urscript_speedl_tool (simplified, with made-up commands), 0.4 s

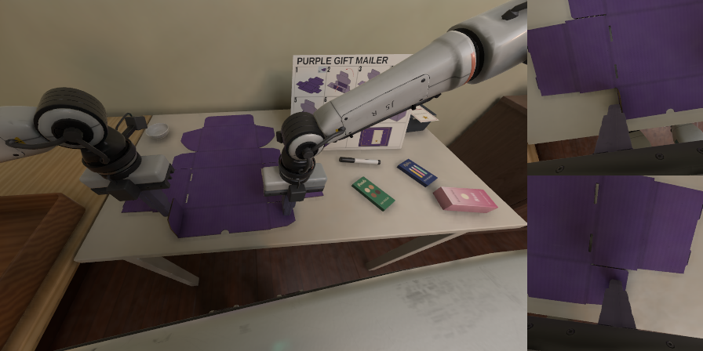R 64 444 229, 1 100 0, 99 -1 10, 0. L -238 392 202, 3 100 1, 99 -3 10, 0. Base. Camera 1239, 0 78 62, 100 0 0

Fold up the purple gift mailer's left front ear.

right: speedl(in_tool([0.000, 0.000, 0.000, 0.00, 0.00, 0.00]), a=5)
right: rq_move(254)
left: speedl(in_tool([0.000, 0.118, 0.062, -0.27, 0.01, 0.00]), a=5)
left: rq_move(255)
set_base([0.000, 0.000, 0.000])
